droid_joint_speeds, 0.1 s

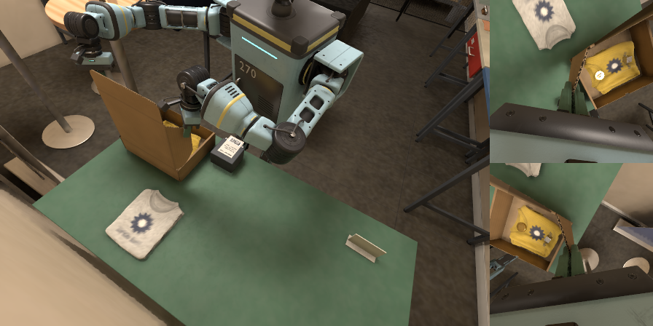R joints 92 50 -71 76 89 -93 -30, 551 -356 307, 12 16 -98, 82 -57 0, 3. L joints 90 17 -74 98 75 -98 52, 452 18 297, 18 -9 -98, -44 -90 0, 3. Torso joints 516. Base. Camera 738 506 900, -47 -35 -81, -71 70 10

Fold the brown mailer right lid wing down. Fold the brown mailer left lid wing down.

[-0.04, 0.12, 0.02, 0.30, -0.09, 0.08, 0.48, 0.97, 0.00, -0.06, -0.01, 0.04, -0.10, -0.05, 0.41, 0.97, 0.000, 0.000, 0.000, 0.00]
